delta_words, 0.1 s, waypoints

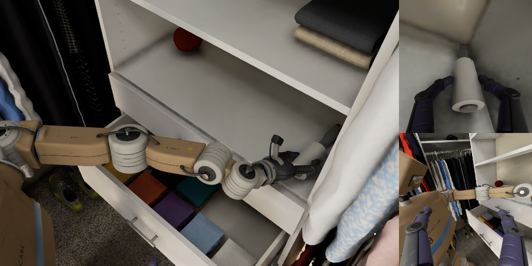R -137 591 187, -37 7 92, 90 25 35, 126, tips 0 -74 146, 0 74 147. L 282 758 547, 79 35 51, 61 -42 -67, 46, tips 0 32 146, 0 -30 147. Camera 1848, 1 77 64, 100 -1 0

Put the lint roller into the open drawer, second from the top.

R right 0 tipaway 0 L down 1 away 1 close 19t500474492i500535487
